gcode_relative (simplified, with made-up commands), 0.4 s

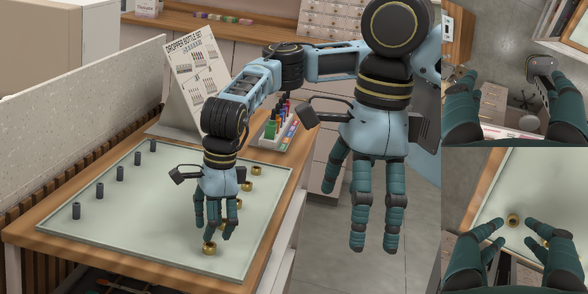R 485 50 919, -2 0 -100, 25 -97 0, 32, tips 19 -24 131, 19 24 131, -19 24 131, -19 -24 131. L 358 406 1161, 0 0 -100, 0 -100 0, 112, tips 19 66 131, 19 -66 131, -19 -66 131, -19 66 131. Base. Camera 585 973 1459, -10 -92 -38, -99 6 10

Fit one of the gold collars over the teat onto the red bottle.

T1 G91 G1 X0.7 Y0.0 Z-0.5 A-0.2 B-0.2 C0.1 S31.8
T2 G91 G1 X-0.1 Y-0.3 Z0.1
